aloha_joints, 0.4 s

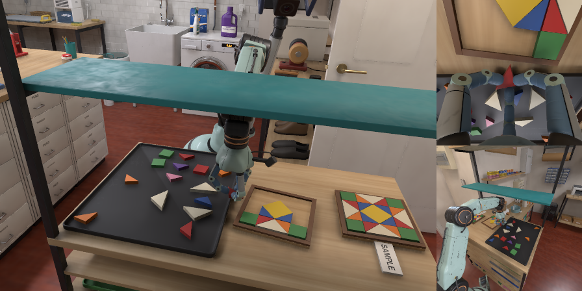R joints 56 21 76 12 76 31, 340 -426 37, 0 0 -100, 1 -100 0, 18, tips 0 -19 133, 14 8 133, -14 8 133. Torso joints 50. Base. Camera 776 -973 547, -59 66 -47, 73 69 4
[0.976, 0.359, 1.322, 0.202, 1.330, 0.549, 0.13, 0.000, -0.019, 0.133, 0.014, 0.008, 0.133, -0.014, 0.008, 0.133, 0.050, 0.000, 0.000, 0.000]

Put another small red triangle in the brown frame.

[0.788, 0.501, 1.027, 0.177, 1.442, 1.008, 0.02, 0.000, -0.013, 0.129, 0.007, 0.003, 0.128, -0.007, 0.003, 0.128, 0.050, 0.000, 0.000, 0.000]
